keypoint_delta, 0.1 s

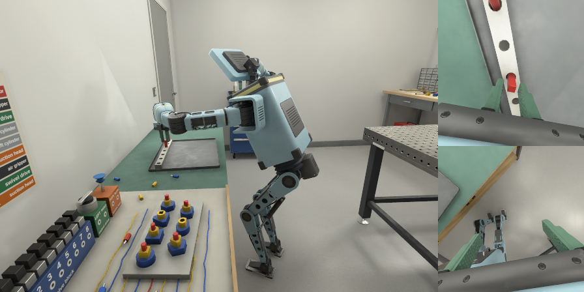R 178 197 1790, 0 100 0, 49 0 87, 110. L -362 454 1446, 3 100 -1, 93 -3 -36, 28. Base. Camera 528, -1 33 94, 100 4 0

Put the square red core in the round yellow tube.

R500500500 L500501500475501509525499491 B500500500
